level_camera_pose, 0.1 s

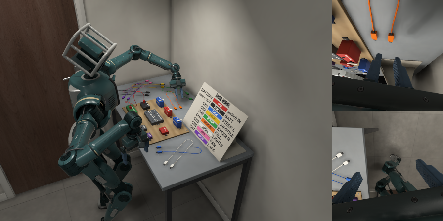R -145 903 935, -1 100 1, -76 0 -65, 110. L 91 1028 1649, 16 78 -61, 98 -4 20, 25. Base. Camera 1109, 0 57 82, 100 1 0
R464726484499600501424500435110 L523757662516578439598496520025 B500500500

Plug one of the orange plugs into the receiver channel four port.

L523760662520577439595501532025
